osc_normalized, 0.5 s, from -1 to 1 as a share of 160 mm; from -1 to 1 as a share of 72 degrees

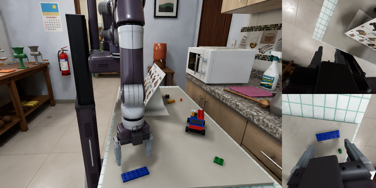R -2 -561 890, 0 -1 -100, -100 -2 0, 94. L 268 363 1137, 0 -1 -100, -2 -100 1, 40. Base. Camera -120 -949 1262, 32 88 -34, 94 -34 1

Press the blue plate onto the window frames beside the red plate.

[-0.009, -0.011, -0.007, 0.002, -0.002, 0.000, -1.00, -0.010, -0.014, 0.007, 0.000, 0.000, 0.000, 0.15, -0.006, -0.005, 0.000]
